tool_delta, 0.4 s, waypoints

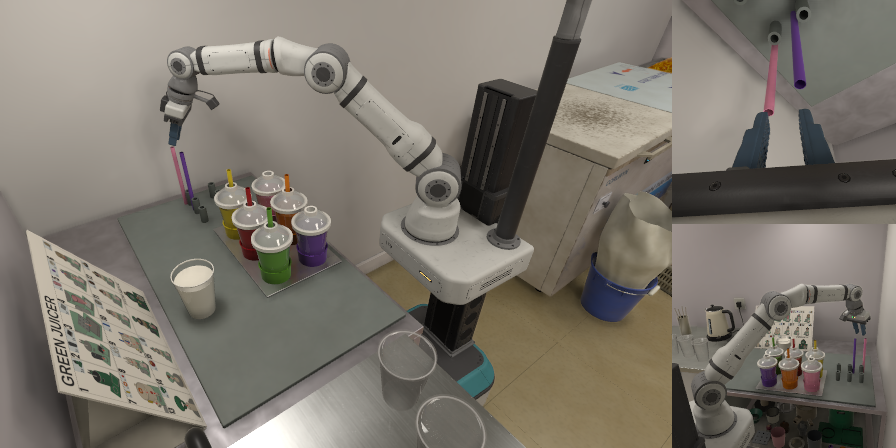R -459 508 1095, -35 94 2, 4 4 -100, 27. Base. Camera 757, 0 59 80, 100 -1 0

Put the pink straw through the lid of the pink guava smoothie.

R482482513505497523500 B500500500
